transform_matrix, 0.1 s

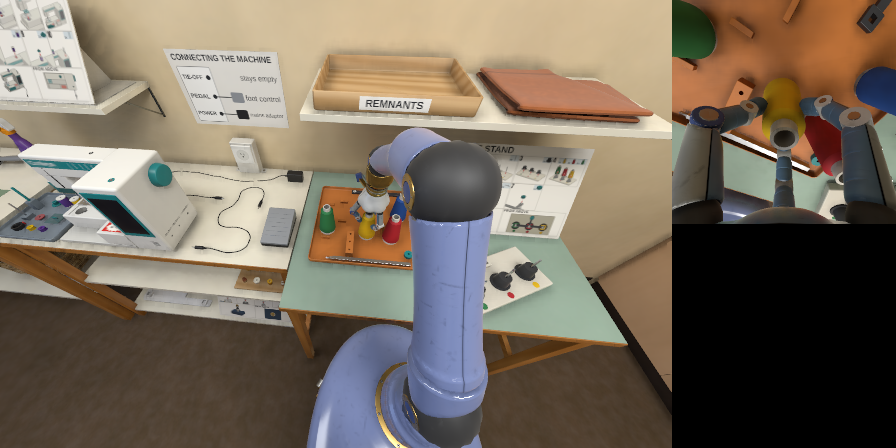R 534 109 886, 12 3 -99, 6 -100 -3, 39, tips 0 -28 146, 23 13 146, -24 14 146. Base. Camera 17 160 1469, 64 7 -77, 11 -99 0
matrix: 0.991 0.056 0.125 0.534 0.053 -0.998 0.032 0.109 0.126 -0.025 -0.992 0.886; gripper: 0.039; thumb: 0.000 -0.028 0.146; index: 0.023 0.013 0.146; middle: -0.024 0.014 0.146
base: 0.000 0.000 0.000

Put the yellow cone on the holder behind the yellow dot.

matrix: 0.990 0.056 0.126 0.534 0.053 -0.998 0.032 0.109 0.127 -0.025 -0.992 0.892; gripper: 0.024; thumb: 0.000 -0.014 0.140; index: 0.005 0.004 0.138; middle: -0.006 0.004 0.138
